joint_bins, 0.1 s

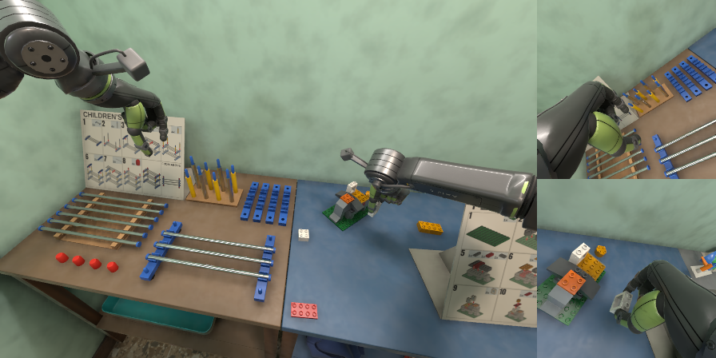R joints 95 33 -108 88 -121 81 -78, 589 -223 125, -2 0 -100, 75 -67 -1, 15, tips 14 26 124, 15 67 125, 7 45 63, -11 42 56, -22 42 51. L joints 138 69 -110 113 89 -79 43, 455 310 363, 0 0 -100, -100 1 0, 25, tips 15 -19 125, 15 -75 125, 6 -44 74, -10 -40 67, -21 -39 59. Torso joints 399. Base. Camera 107 15 598, 75 13 -65, 17 -99 0

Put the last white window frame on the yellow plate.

127 118 130 108 132 127 121 1 128 128 128 128 128 128 128 128 128 128 128 128 128 128 128 128 128 128 128 128 128 128 67 128 128 128 128 128 128 128 128 128 128 128 128 128 128 128 128 128 128 128
